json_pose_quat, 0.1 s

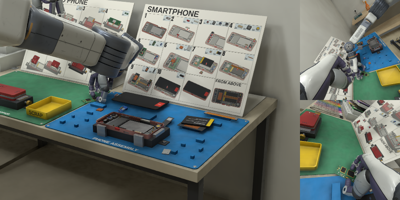R 678 -164 -3, -19 18 -97, 67 74 0, 16, tips 18 25 107, 18 67 108, 7 44 70, -10 40 62, -21 39 56. L 664 -38 227, -5 -20 -98, -3 98 -20, 0, tips 14 -39 123, 21 -48 125, 4 -49 124, -12 -51 122, -28 -53 110. Base. Camera -652 -806 561, 88 31 -36, 32 -95 -1
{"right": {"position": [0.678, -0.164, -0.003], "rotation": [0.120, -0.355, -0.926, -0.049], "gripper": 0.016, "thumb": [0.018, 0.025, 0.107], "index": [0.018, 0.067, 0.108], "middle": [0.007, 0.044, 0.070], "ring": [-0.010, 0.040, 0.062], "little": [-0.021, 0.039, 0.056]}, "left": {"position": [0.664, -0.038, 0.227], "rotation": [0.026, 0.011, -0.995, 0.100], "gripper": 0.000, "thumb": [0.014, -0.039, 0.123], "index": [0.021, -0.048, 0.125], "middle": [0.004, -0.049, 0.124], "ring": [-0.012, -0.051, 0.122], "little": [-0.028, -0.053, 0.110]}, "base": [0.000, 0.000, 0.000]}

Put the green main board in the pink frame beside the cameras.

{"right": {"position": [0.678, -0.164, 0.003], "gripper": 0.001, "thumb": [0.017, 0.028, 0.105], "index": [0.018, 0.063, 0.106], "middle": [0.007, 0.044, 0.067], "ring": [-0.010, 0.040, 0.059], "little": [-0.021, 0.040, 0.054]}, "left": {"thumb": [0.014, -0.042, 0.122], "index": [0.022, -0.050, 0.125], "little": [-0.028, -0.052, 0.110]}}
